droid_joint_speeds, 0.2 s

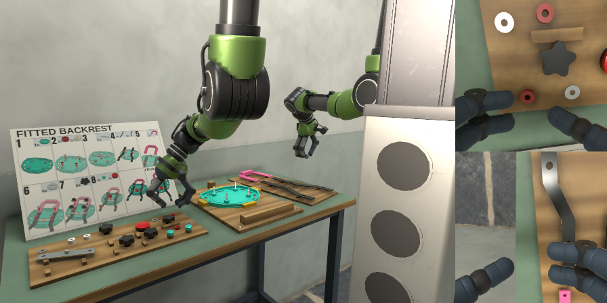R joints 12 -3 95 -41 -78 -107, 448 -380 116, 1 -5 -100, -14 99 -5, 29, tips 0 -24 129, 12 22 130, -12 22 130. L joints -17 2 76 -43 -87 -77, 458 191 37, 1 5 -100, 16 99 5, 28, tips 0 23 129, 12 -23 131, -12 -21 131. Torso joints 813. Base. Camera -286 511 355, 81 -56 -19, -57 -82 0

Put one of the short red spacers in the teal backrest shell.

[0.00, 0.00, 0.00, 0.00, 0.00, 0.00, 0.80, 0.000, 0.000, 0.000, 0.000, 0.000, 0.000, 0.000, 0.000, 0.000, 0.00, 0.00, 0.00, 0.00, 0.00, 0.00, 0.81, 0.000, -0.010, -0.004, 0.000, -0.002, -0.005, 0.000, 0.008, -0.004, 0.000, 0.000, 0.000, 0.00]
